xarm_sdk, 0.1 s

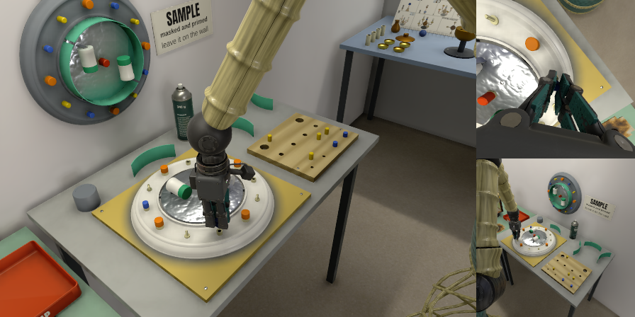R 698 -112 73, -1 0 -100, 10 100 0, 9. Base. Camera 577 494 691, 9 -80 -59, -100 -9 -3
arm.set_servo_cartesian([698.3, -111.5, 73.1, -180.0, -0.4, 174.4])
arm.set_gripper_position(72)
base.move(0.0, 0.0, 0.0)

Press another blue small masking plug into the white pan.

arm.set_servo_cartesian([698.4, -111.7, 64.9, -180.0, -0.4, 174.4])
arm.set_gripper_position(0)
base.move(0.1, 0.0, 0.0)
